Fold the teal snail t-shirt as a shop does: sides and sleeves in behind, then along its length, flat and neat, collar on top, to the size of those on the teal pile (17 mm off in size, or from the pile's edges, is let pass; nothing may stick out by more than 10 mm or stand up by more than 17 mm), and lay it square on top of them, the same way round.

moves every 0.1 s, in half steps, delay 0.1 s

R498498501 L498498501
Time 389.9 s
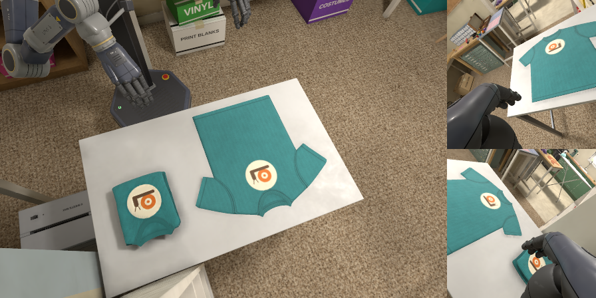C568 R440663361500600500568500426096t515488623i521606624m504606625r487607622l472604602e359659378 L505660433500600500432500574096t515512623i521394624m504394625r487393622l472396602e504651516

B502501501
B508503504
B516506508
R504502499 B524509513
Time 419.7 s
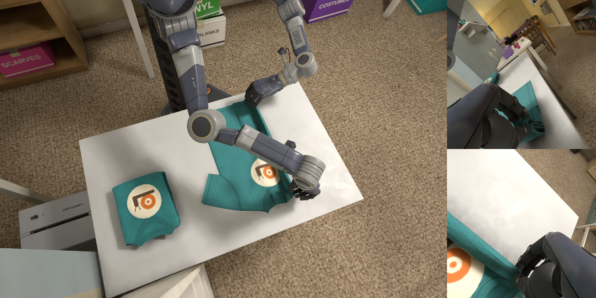C568 R565721301467593481587537532000t515543622i520558625m504558625r488554622l472556609e492667333 L533721391466593487588537532000t515456622i523442626m505444625r487449622l473448609e571690478

R518510509 L519510511
R518510509 L520510508
R517506508 L518508509
R517504508 L518506509
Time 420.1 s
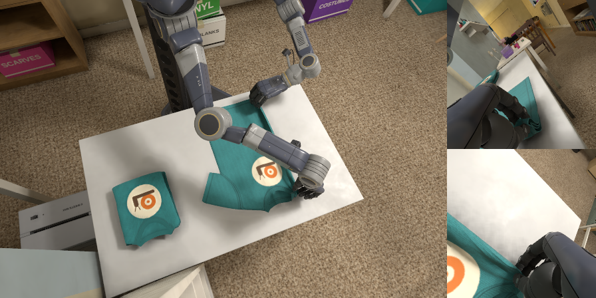C568 R570724303467592480587538532000t515543622i520558625m504558625r488554622l472556609e496666335 L537724393465593488587537532000t515456622i523442626m505444625r487449622l473448609e571690479

R516504509 L517508508
R516504509 L514506507
R513504506 L513504508
R512504507 L512504507
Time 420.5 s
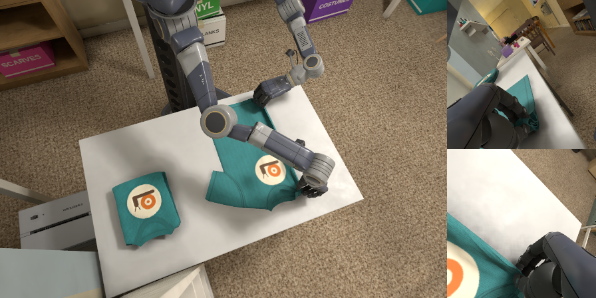C568 R574725304467592480587538532000t515543622i520558625m504558625r488554622l472556609e500666337 L541726394465593488587537532000t515456622i523442626m505444625r487449622l473448609e571690480

R510502508 L509504506
R509500506 L509502506
hold
hold
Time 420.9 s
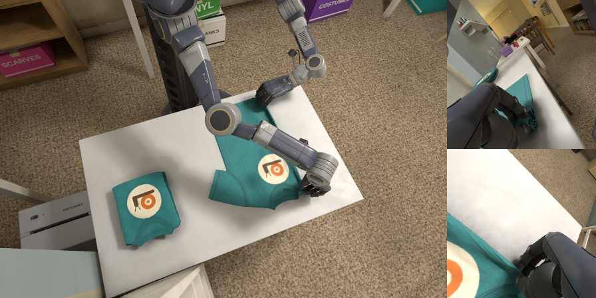C568 R576726305467592480587538532000t515543622i520558625m504558625r488554622l472556609e503665338 L544727395465593488587537532000t515456622i523442626m505444625r487449622l473448609e571690481

hold
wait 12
Rt503521490i501486495m500493497l500501500 Lt503478489i497517493m500507497r500499500l500499500
Rt502508497i501493498m500497499r500503500l500504500 Lt501492496i498508496m500502498r500495500l499495500
Rt500494501i501500500m500502500r500506500l500507500 Lt500507501i499500499m500496500r500490500l500493500
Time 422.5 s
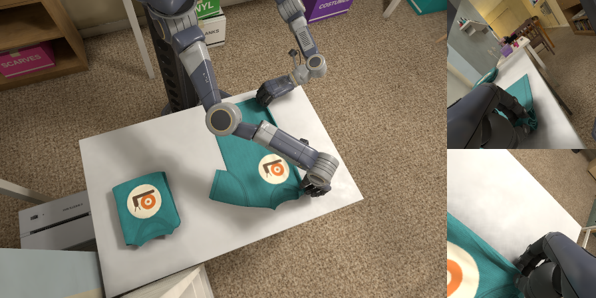C568 R577726305467592480587538532000t515543622i521558625m504558625r488554622l472556609e503665338 L544727395465593488587537532000t515456622i521442626m504444625r487448622l473447609e571690481

Rt499490502i500503501m500503501r500507500 Lt501511502i500497499m500495500r500491500l500494500
Rt499489502l500504500 Lt501512502m500495501l500493500
hold
Rt500498501 Lt500503500m500499500
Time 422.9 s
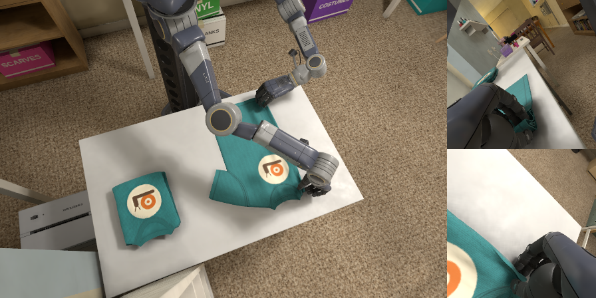C568 R577726305467592480587538532013t515533624i521561626m504561626r488561622l472563609e503665338 L544727395465593488587537532012t515467624i521440625m504439625r487439622l472439609e571690481

Rt500501500 Li500499501m500499500r500499499l500498500
R499498503t500499500i500502500m500502500r500502500l500502500 Lt500501500i500498501m500499500r500498499l500498500
R501498504t500501500i500499500m500500499r499500500l501500500 L502498503
R503496505t500497500i500503500m500503500r500503500l500503500 L503496505t500503501i500497500m500497500r500497500l500497500
R503494505t501500500i500500499m501500500r500500499l500501500 L505494504t500501501i500499500m500499500r500499500l500499500
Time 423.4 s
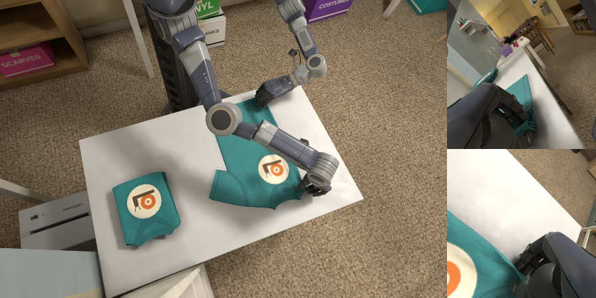C568 R577726305467592480587538532015t515532625i521562626m504562625r488562622l472564609e503665338 L544727395465593488587537532016t515469624i521438626m504438625r487437621l472435609e571690481

R503492505t500496499i500505499m500505500r500505500l500505500 L504494502t500504500i500497500m500496500r500497500l500496500
R503490505t500499500i500501500m500501500r500501500l500501500 L502492503t500500499i500500499m500501500r500500501l501500500
R502488503t500495500i500505500m500505500r500505500l500505500 L502490503t500504500i500496500m500496500r500496500l500496500
R502488503t500499500i500501500m500501500r500501500l500501500 L502490503t500501500i500499500m500499500r500499500l501500500
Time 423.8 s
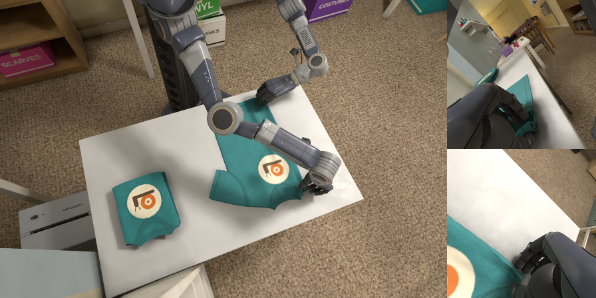C568 R578725306467592480587538532021t515529624i521565625m504565625r487565621l473568609e504664338 L545725396465593488587537532021t515472624i521435625m504435625r487435621l472432609e572689481

R501488504502500499500t500496500i500504500m500504500r500504500l500504500 L502488503499500498500t500504500i500496500m500496500r500496500l500496500e508492502
R498486504501500497500t500499500i500501500m500501500r500501500l500500501 L499486503t500501500i500499500m500499500r500499500l500499500e511490502
R497482502501500494500t500497500i500503500m500503500r500503500l500503500 L497482502502500496500t500503500i500497500m500497500r500497500l500497500e509490499
R496480501503500493500t500499500i500501500m500501500r500501500l500501500 L497478502503500493500t500501500i500499500m500499500r500499500l500499500
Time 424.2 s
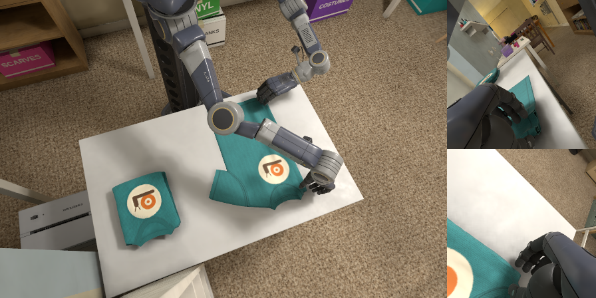C568 R579722306468593481587537532027t515526624i521568625m504568625r487568621l472571609e504663338 L546723396466593488587537532027t515474624i521432625m504432625r487432622l473430609e573688482

R496476501503500493500t500497500i500502500m500502500r500502500l500502500e489492491 L496476501502500492500t500502500i500498500m500498500r500498500l500498500
R495474503503500493500t500499500 L496476501502500492500t500501500l500499500
R493476500503500491500t500498500i500502500m500502500r500502500l500502500 L496478501502500492500t500502500i500498500m500498500r500498500l500498500
R490478499503500491500i500501500m500501500r500501500l500501500 L492478498503500491500t500501500i500499500m500499500r500499500l500499500
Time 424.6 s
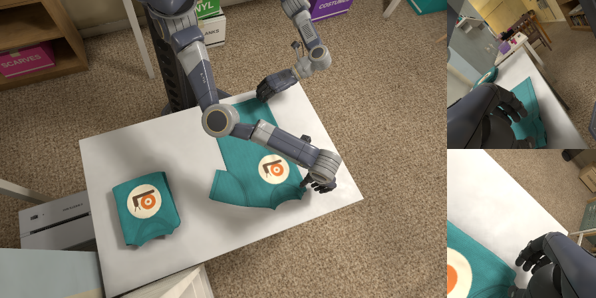C568 R578718306473595483589532533031t515524624i521570625m504570625r487570621l472572610e500663335 L545718396471595490589531533030t515476624i521430625m504430625r487430622l473428609e575686481

R482478498503500491500t500498500i500501500m500501500r500501500l500501500 L483478497503500491500t500502500i500499500m500499500r500499500l500498500
R475478495504500488500 L477478494503500491500t500501500l500499500
R467478490504500488500i500501500m500501500r500501500l500501500 L467478490504500488500t500502500i500499500m500499500r500498500l500498500
R462480489505500489500 L462480489504500488500t500501500r500499500l500499500
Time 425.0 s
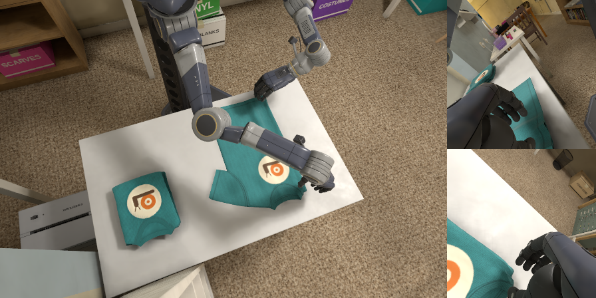C568 R575713305481597485591523533033t515523624i521571625m504571625r487572621l472574610e493666333 L543713395478597492591523533033t515477624i521429625m504429626r487429622l472426609e577683479

R459484489505500489500t501498500i500502500m500502500r500502500l500502500 L459484489504500488500t500502500i500498500m500498500r500498500l500499500
R459488489503500491500t501499500i500501500m500501500r500501500l500501500 L460488486502500489500t500501500i500499500m500499500r500499500e506482470
R459494489503500491500t500498500i500502500m500501500r500501500l500501500 L460494486502500492500t500502500i500498500m500498500r500499500l500499500e505484471
R461496488502500492500t500499500i500501500 L461498488503498493500t500501500i500499500m500499500
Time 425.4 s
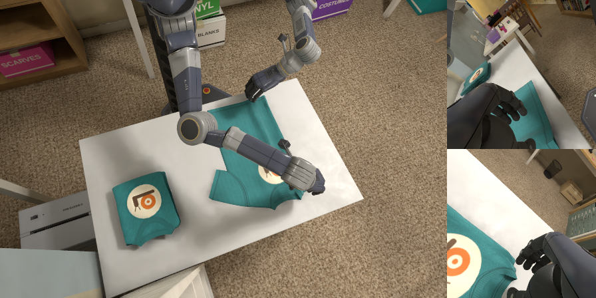C568 R567710302489599489593515534036t515521624i521573625m504573625r487573621l472575610e483669332 L534710391487599496593513534036t515479624i521428625m504427626r487427622l472425609e578680473

R462498489503500493500t500498500i500501500m500501500r500501500l500501500 L462498489503500493500i500499500m500499500r500499500l500498500
R463500491503500493500t500499500 L463500491502500492500l500499500
R463502491503500493500t500499500i500501500m500502500r500502500l500502500 L463502491502500492500t501501500i500499500m500499500r500498500l500498500
R463502491501500494500m500501500r500501500e471508503 L463504488501500494500r500499500l500499500
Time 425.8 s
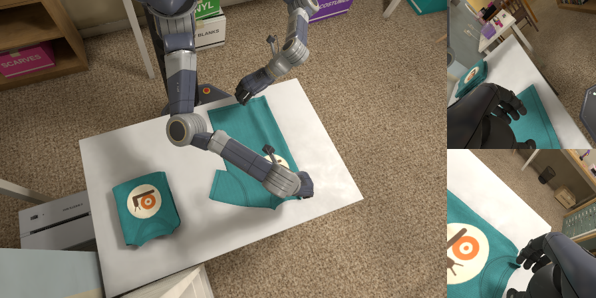C568 R558710298495599491594508534039t515520624i521574625m504573626r487574622l472576610e476673333 L526710388493600498594507534038t514480624i521426625m504426626r487426622l472424609e578678466

R463504491501500494500t500498500i500502500m500502500r500502500 L465506490499500496500t500502500i500498500m500498500r500499500l500499500
R466506492502500496500t500499500i500501500m500501500r500501500 L466508492501500494500t500501500i500499500m500499500
R470508494502500496500t500498500i500501500m500501500r500501500l501501500 L467506490t500502500i500499500m500499500r500499500l500499500
R470508494t500499500 L470508491501500497500t500501500
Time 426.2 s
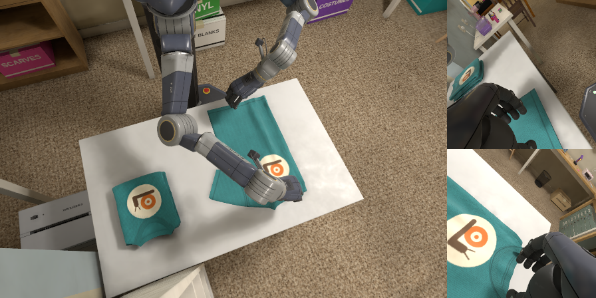C568 R551711296499600492594503534042t515519624i521575625m504575626r487576622l472577610e469676334 L518712385498600499594502534041t515481624i521425625m504425626r487425622l472423609e576676460

R472508494501500497500t500498500i500501500m500501500r500501500l500502500 L472510494t500502500i500499500m500499500r500498500l500498500
R475506495t500499500l500501500 L475510495501500497500t500501500r500499500l500499500
R479506497t500499500i500502500m500502500r500502500l500501500 L481508496t500502500i500498500m500498500r500498500l500498500
R482506498t500499500 L483506497t500501500
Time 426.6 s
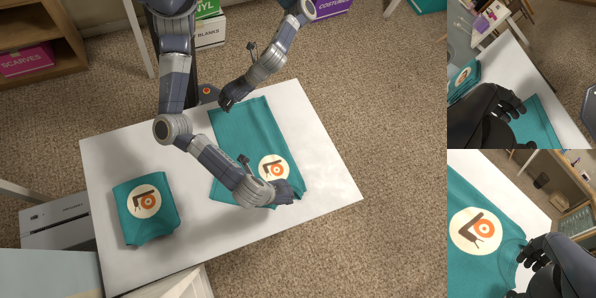C568 R545714294501600493594501534044t515517624i521576625m504576626r487577622l472579610e465678335 L512714383500600500594500534044t515483624i521424625m504424626r487423622l472421609e573676455

R487504499502500499500 L488504501i500499500
hold
hold
L501500502
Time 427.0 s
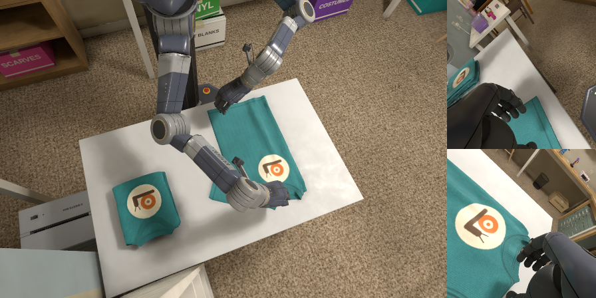C568 R542715293502600494594500534046t515517624i521577625m504578626r487578621l473579610e464679336 L510715382500600500594500534046t515483624i521423625m504422626r487422622l472420609e572677454

R499502503 L498502501
R498506504 L497506502
R494512506 L495514503
R492516506 L495518503e498502501
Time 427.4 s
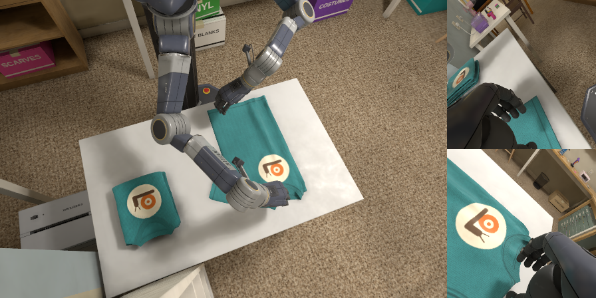C568 R542716293502600494594500534046t515516624i521577625m504578626r487578621l473579610e464679336 L510716382500600500594500534046t515483624i521423625m504422626r487422622l472420609e572677454

R491522504 L495520503
R491524504 L496524505
R492524506 L493526504
R490524507 L493526504
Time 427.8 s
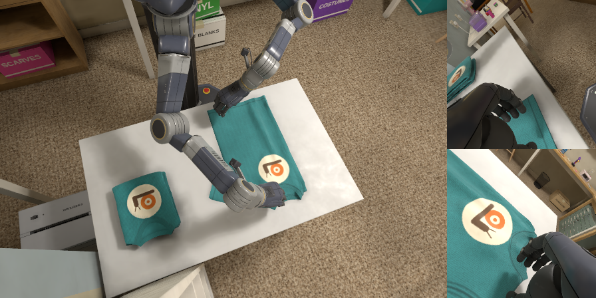C568 R540721294502600494594500534046t515516624i521577625m504578626r487578621l473579610e463681338 L509721382500600500594500534046t515483624i521423625m504422626r487422622l472420609e571679455

R490522507 L493524504
R492518506 L493520504
R495514503 L495514503
R497508502 L498508504
